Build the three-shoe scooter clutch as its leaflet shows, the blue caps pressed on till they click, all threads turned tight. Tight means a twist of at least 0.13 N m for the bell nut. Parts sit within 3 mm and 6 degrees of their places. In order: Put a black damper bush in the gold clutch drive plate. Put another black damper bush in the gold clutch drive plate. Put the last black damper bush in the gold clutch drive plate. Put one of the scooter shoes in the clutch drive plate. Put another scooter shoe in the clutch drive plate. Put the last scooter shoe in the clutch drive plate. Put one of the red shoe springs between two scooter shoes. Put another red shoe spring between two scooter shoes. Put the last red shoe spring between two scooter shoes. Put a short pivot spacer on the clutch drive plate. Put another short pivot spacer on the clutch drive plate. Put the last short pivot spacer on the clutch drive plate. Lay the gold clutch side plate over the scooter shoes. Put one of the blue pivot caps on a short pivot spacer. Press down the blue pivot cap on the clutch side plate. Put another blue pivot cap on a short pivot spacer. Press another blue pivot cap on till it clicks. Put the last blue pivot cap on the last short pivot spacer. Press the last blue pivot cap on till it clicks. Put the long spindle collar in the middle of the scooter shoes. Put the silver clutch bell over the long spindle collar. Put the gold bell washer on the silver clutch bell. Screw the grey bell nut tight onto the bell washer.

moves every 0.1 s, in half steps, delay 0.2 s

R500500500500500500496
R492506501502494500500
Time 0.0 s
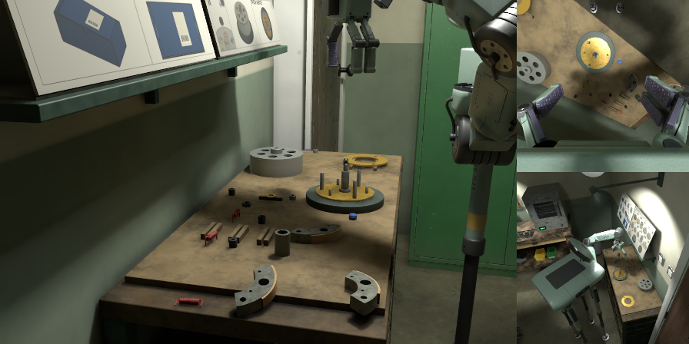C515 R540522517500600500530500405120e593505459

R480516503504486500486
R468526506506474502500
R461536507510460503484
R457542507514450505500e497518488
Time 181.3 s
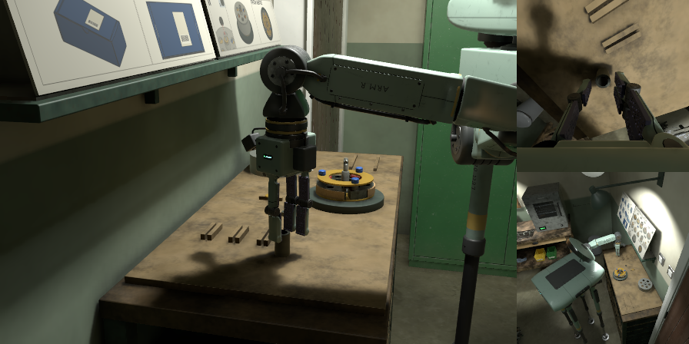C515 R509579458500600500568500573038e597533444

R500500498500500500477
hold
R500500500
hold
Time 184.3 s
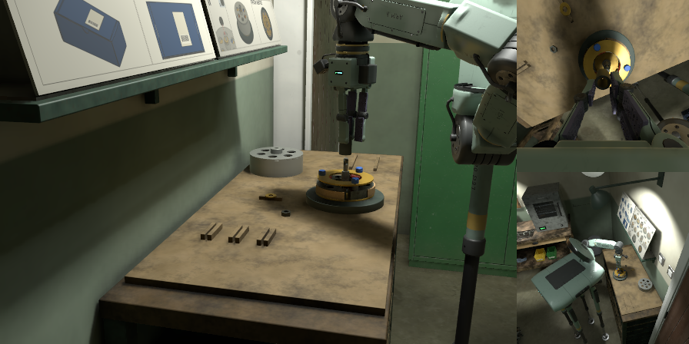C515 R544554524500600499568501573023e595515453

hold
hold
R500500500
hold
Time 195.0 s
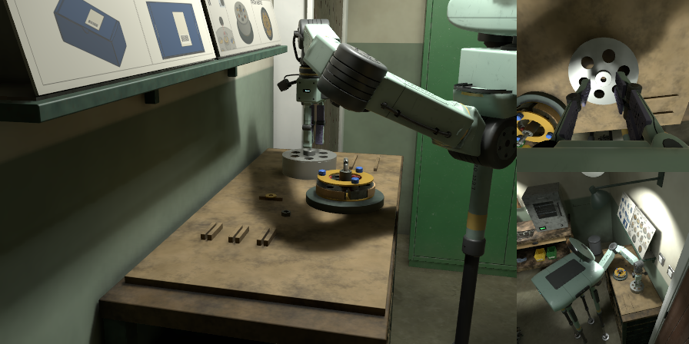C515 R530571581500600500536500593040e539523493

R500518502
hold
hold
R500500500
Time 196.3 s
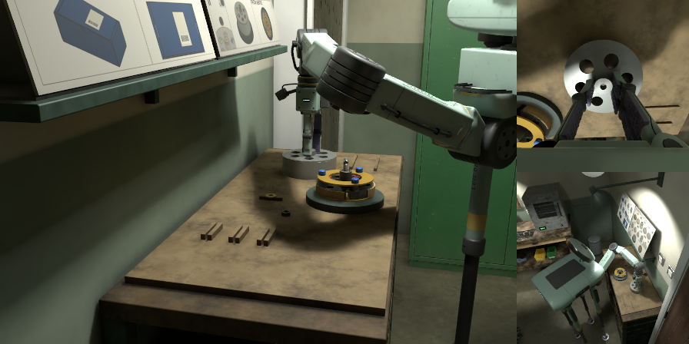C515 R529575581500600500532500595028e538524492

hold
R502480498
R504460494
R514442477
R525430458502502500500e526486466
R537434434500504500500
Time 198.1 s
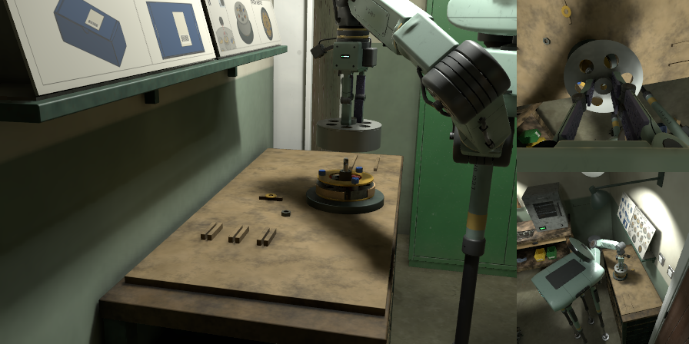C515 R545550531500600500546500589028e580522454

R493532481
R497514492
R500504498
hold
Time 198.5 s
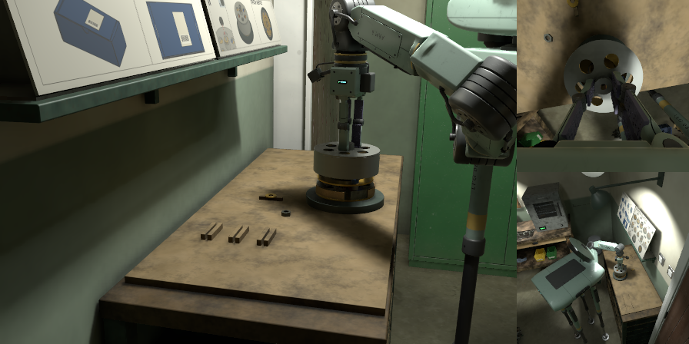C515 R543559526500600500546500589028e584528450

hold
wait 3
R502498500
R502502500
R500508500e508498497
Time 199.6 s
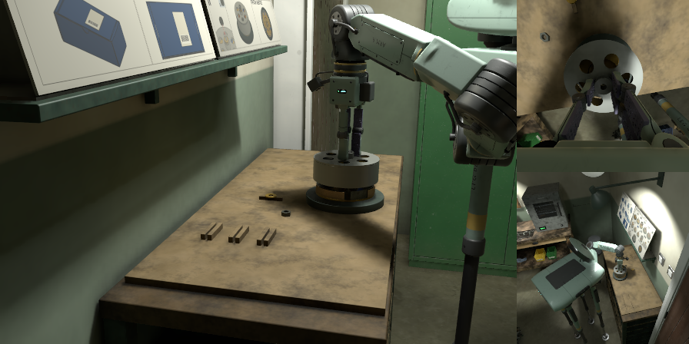C515 R543564525500600500546500589028e586527450

R502518500e504504496
R500514500e502504496
R500510500
hold
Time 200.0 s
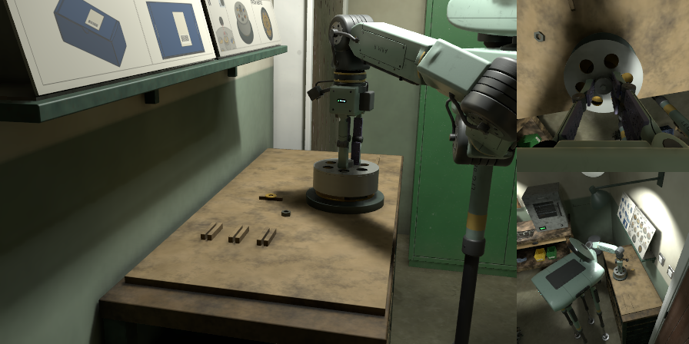C515 R543568525500600500546500589028e587527449

hold
R500502500500500500510
R500502500500500500506
hold
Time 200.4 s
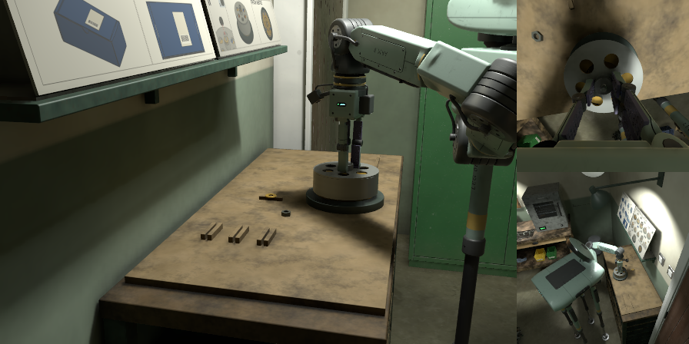C515 R543569525500600500546500589028e587527449

hold
hold
hold
R502480502
R498460502
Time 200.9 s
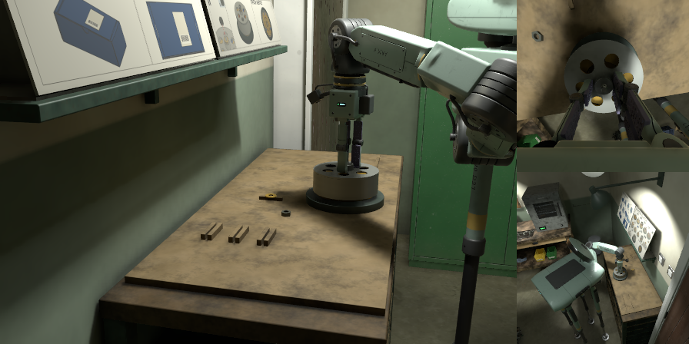C515 R543569525500600500546500589034e587527449

R486450501502500502500
R468458502504500504500
R440482504505500510500
R415510506507500515500
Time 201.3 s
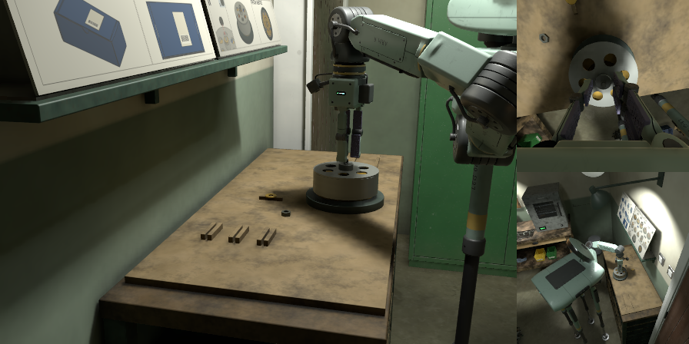C515 R541561526499600501546500589034e586524451

R399528507507500517500
R395534509509500517500
R397538509509500517500
R403544507509500517503
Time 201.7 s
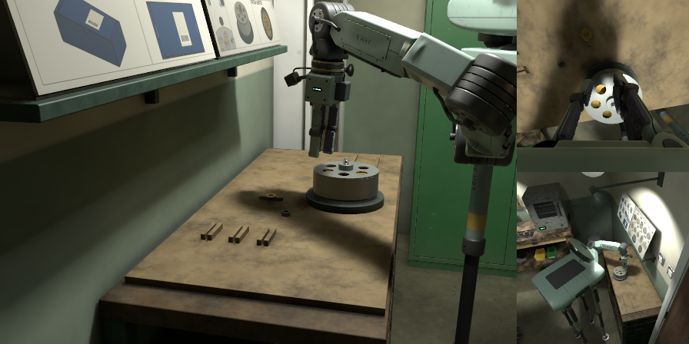C515 R524563527490599505546500589034e578527452

R425554505505500514503
R454558503503500510500
R478552502
R492538501
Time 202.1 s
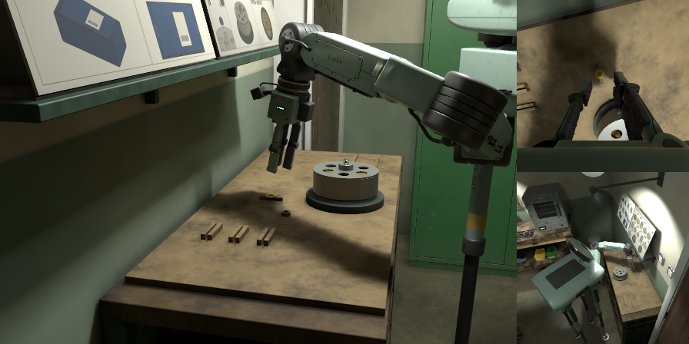C515 R506573528481598510546500589037e572534453

R500522500
R502512500
hold
hold
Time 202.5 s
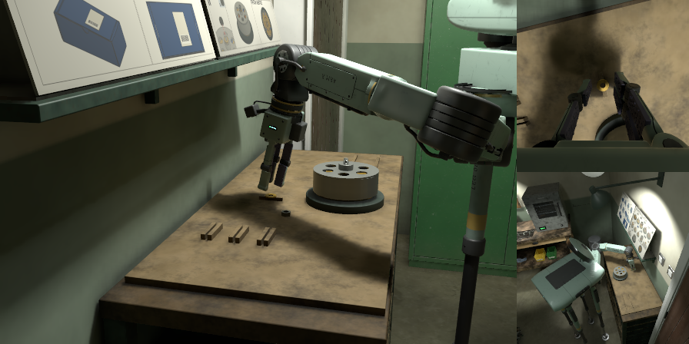C515 R504580529479597511546500589037e572537452

hold
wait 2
R500506498
R500512498
R500516500
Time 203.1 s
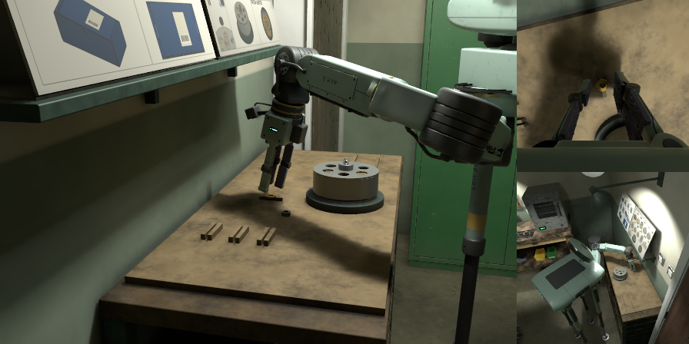C515 R505580529479597511546500589037e572537452

R500516500
R500516500
R500512500
R500506500
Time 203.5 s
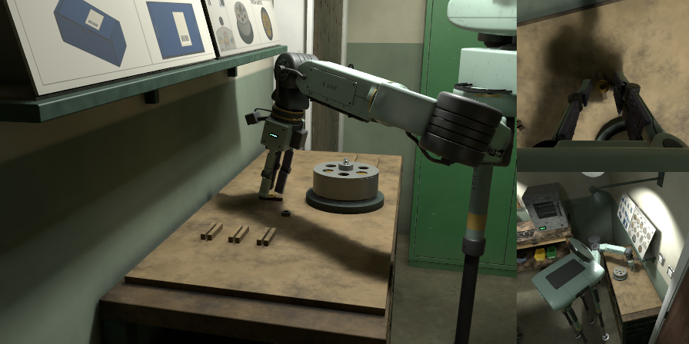C515 R505584529479597511546500589037e572538452

hold
R500500500500500502477
hold
hold
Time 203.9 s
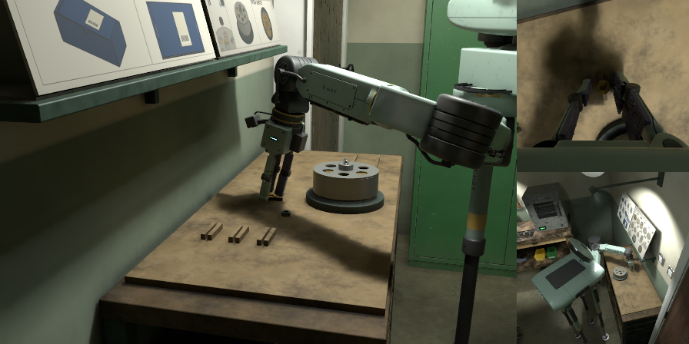C515 R505584529479597511546500589036e573539451

hold
hold
hold
hold
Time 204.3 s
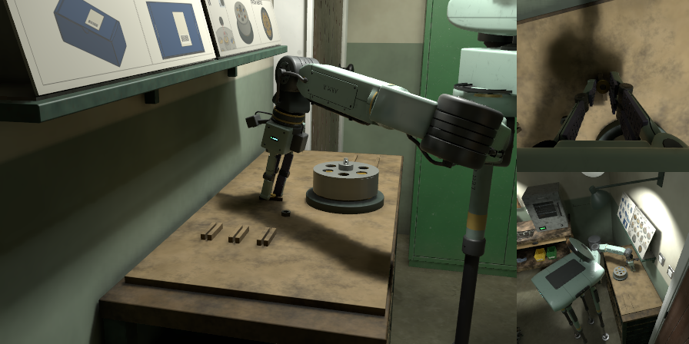C515 R505584529478597511546501589022e573539451

hold
R500480500
R502458500e498490504
R512440499e504482502
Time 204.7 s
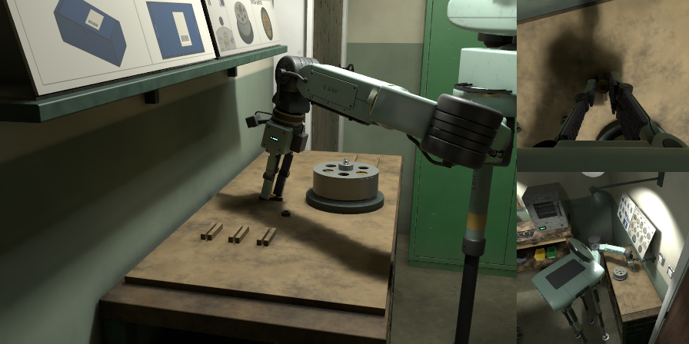C515 R505583529478597511546500589021e573538451

R526436498e516474499
R552438496
R577444495
R593452493
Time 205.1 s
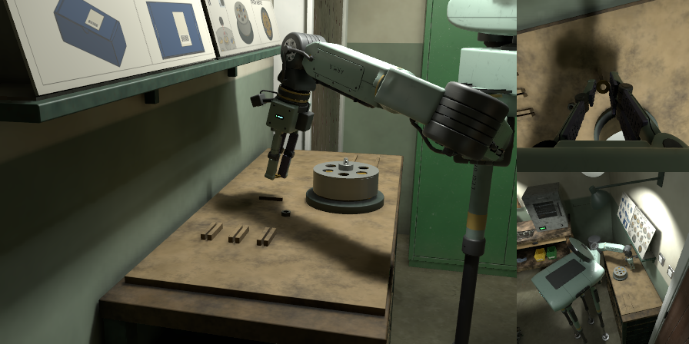C515 R510571528478597511546501589021e576534451

R597458493
R597462493
R593466495
R581482496
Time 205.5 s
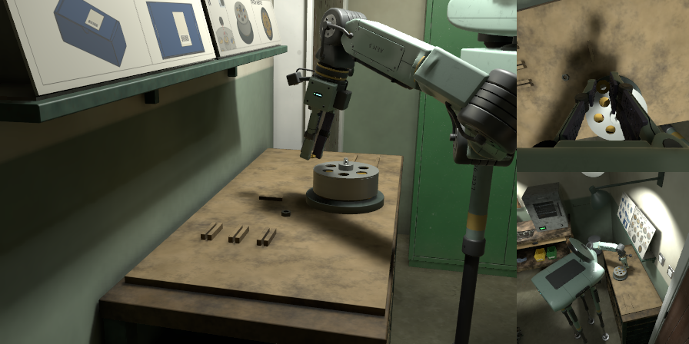C515 R529561527477597511546501589021e589530447

R558500496
R532516498
R514522499
R502516500
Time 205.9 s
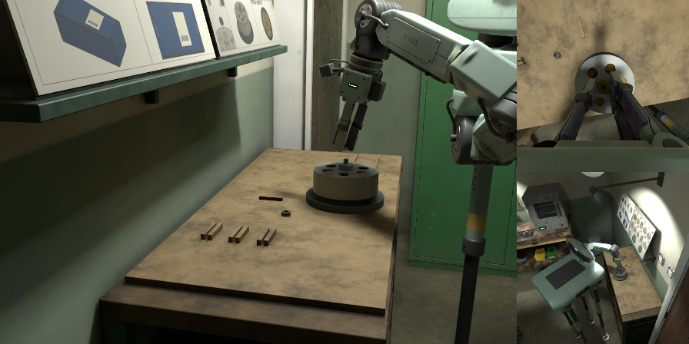C515 R542560526478597511546501589021e597532445

R500508500
R500504500
hold
hold
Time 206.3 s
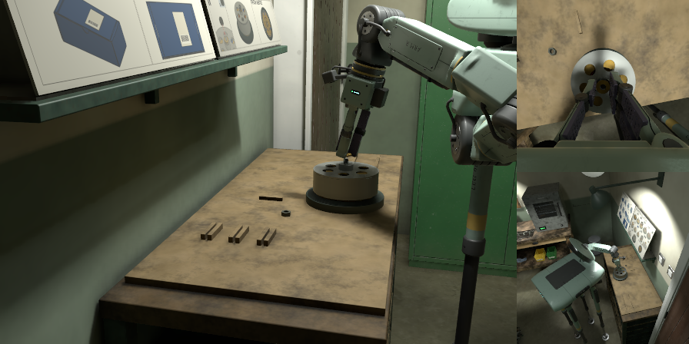C515 R543562526478597511546501589021e597533445

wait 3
R500502500
R502504500
R502506498
R500510498
R500512500
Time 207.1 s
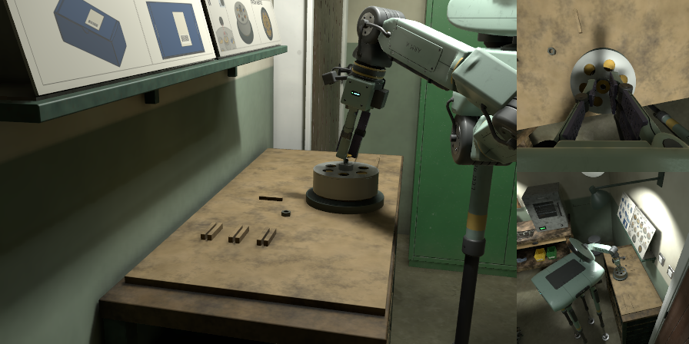C515 R543563526478597511546501589021e598533444

R500510500
R500508500
hold
R500502500
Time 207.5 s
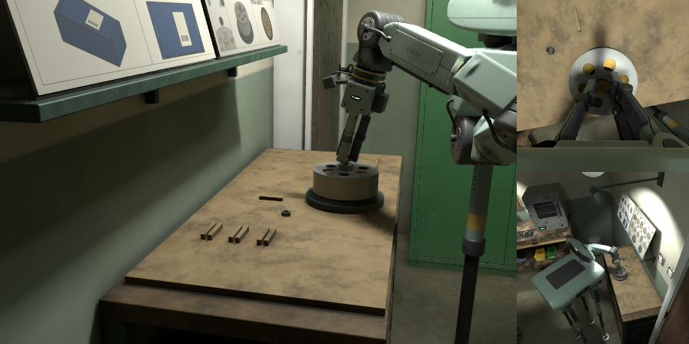C515 R543565526478597511546500589021e598534444

hold
hold
R500500500500500500510
R500500500500500500508
hold
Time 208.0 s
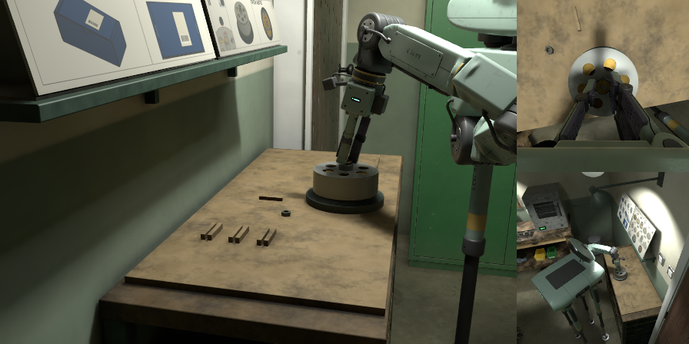C515 R543565526478597511546500589021e598534444

hold
hold
hold
R500480500
R500460498500498498500
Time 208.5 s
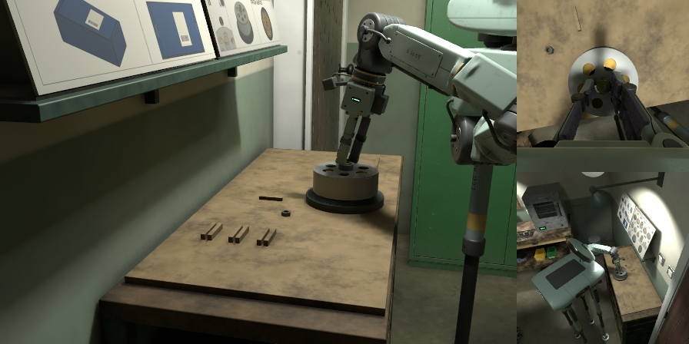C515 R543565526478597511546500589029e598534444

R490452493500494496500
R477462484500486494500
R456490471499470492500
R439520460499458486500
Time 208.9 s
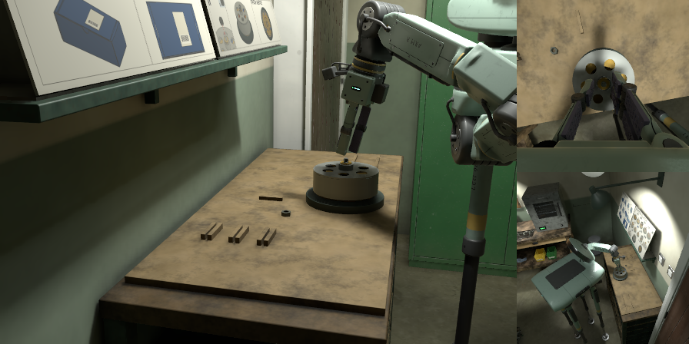C515 R542558525480597510543500590029e597529446

R425542451497450484500e477484510
R422550446497448484500
R422556446497446484500
R423556448497446484500
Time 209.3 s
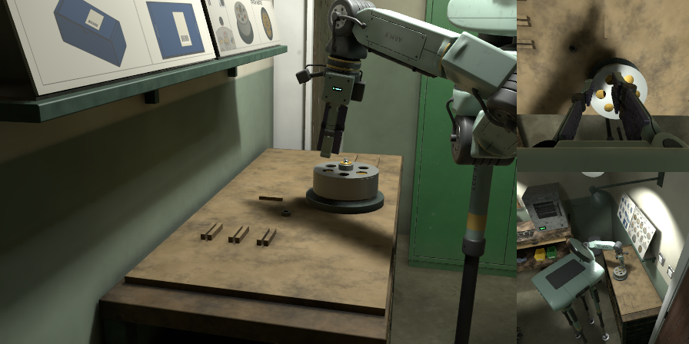C515 R529562516488599504515498599029e593525448

R437558457497456486500
R452556467499468490500
R473548480498480496500
R489536491
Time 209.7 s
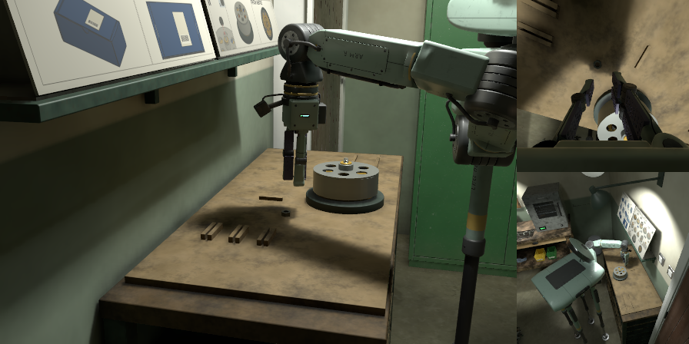C515 R514574506499600500480499598029e585525451

R498522500
hold
R500504500
hold
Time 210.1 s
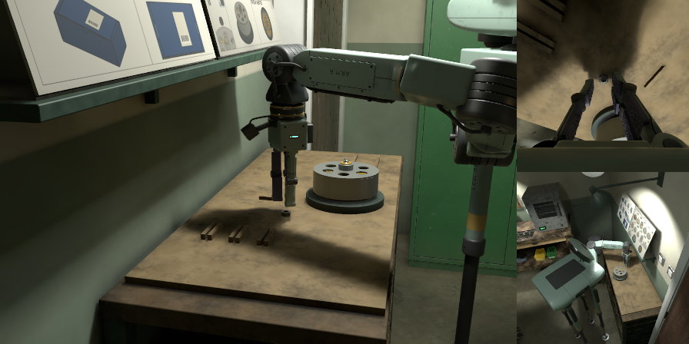C515 R512580505500600500474500597029e584526451

hold
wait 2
R500506502
R500514502
R500520502
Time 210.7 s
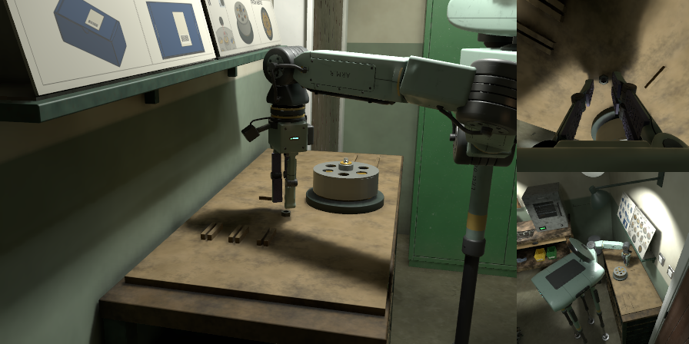C515 R512581505500600500475500597029e584526450

R500522500
R500518500
R498512500
R500506500
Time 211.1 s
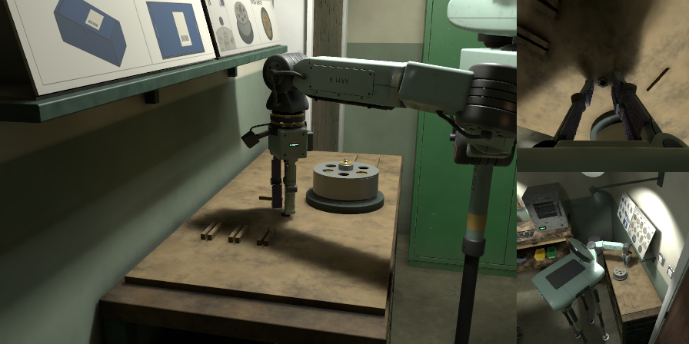C515 R512585505500600500475500597029e584528450

hold
hold
R500500500500500500479
hold
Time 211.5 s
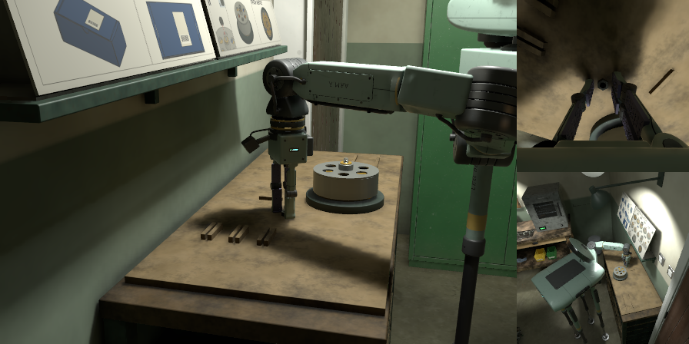C515 R512586505500600500475500597029e584529450

hold
hold
hold
hold
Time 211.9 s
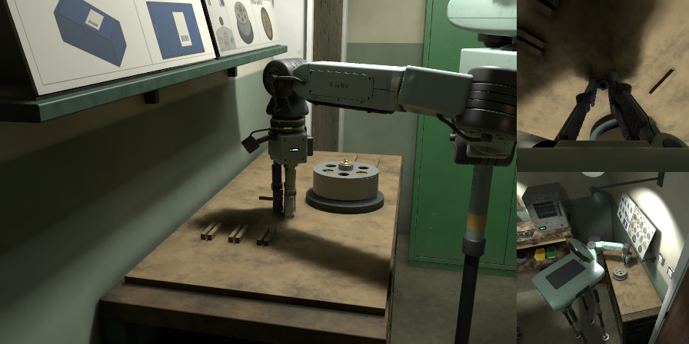C515 R512586505500600500475500597016e584529450

hold
hold
R500480500
R500460500
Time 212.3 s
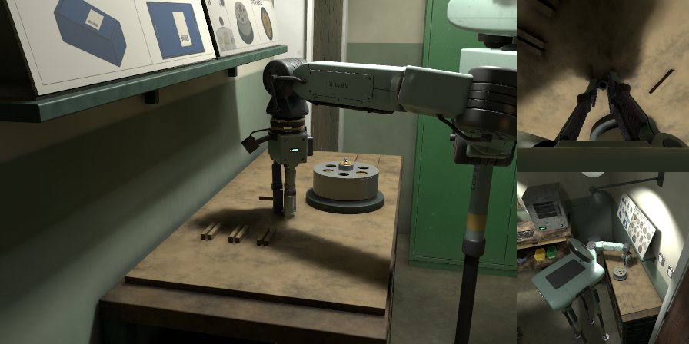C515 R512586505500600500475500597016e584529450

R502438500500498500500
R508428505500496500500
R521430516500488500500
R540442529500478498500e510484503
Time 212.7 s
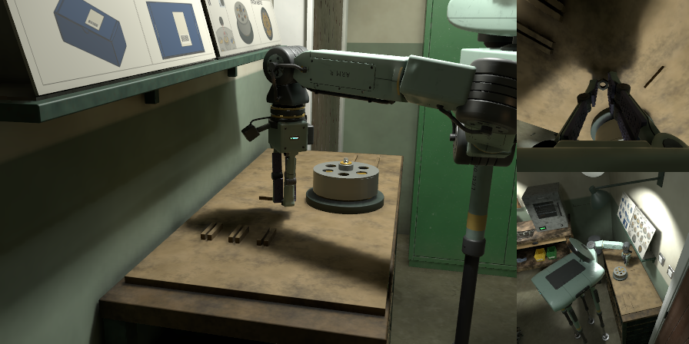C515 R512577505500600500474500596016e585523452

R561456542500468498500e512496497
R577466550500460500500e528484498
R586472556500456498500e530480500
R588474558502456498500e522484502
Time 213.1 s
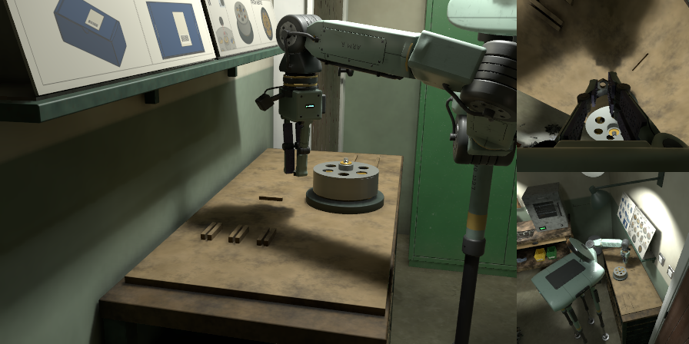C515 R522565512500600500457500590016e589520452

R578482554502460498500e514490501
R563490543500466498500e502500500
R544498529500476498500e496506498
R523506516502488498500
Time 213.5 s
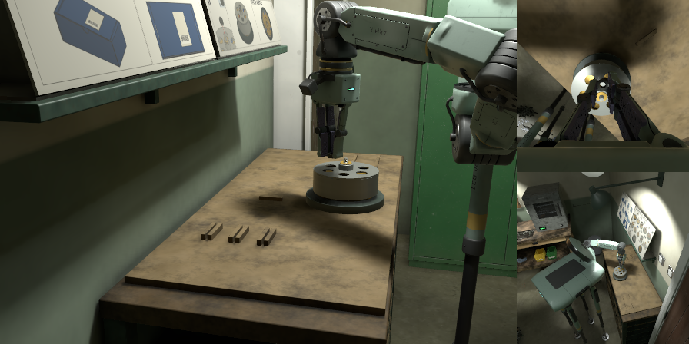C515 R539560523499600499433500574016e592517452

R510508507
hold
hold
hold
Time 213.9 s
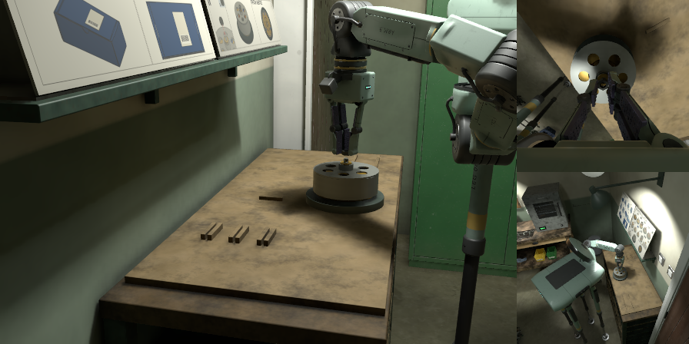C515 R543561526500600500427500568016e592518452

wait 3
R500504500
R500506502
R500508502
R498508502498500502500
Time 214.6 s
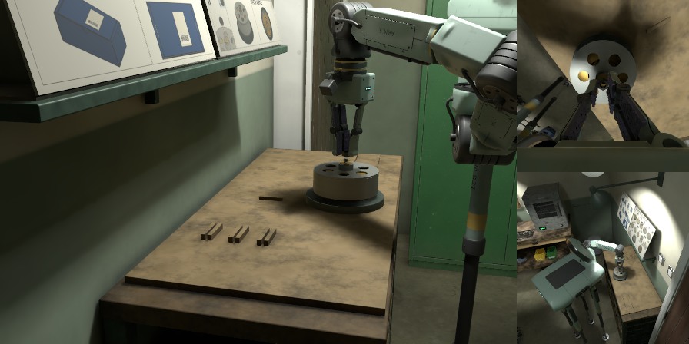C515 R543562526500600500427500568016e592518452

R500510500
R500508500
hold
hold
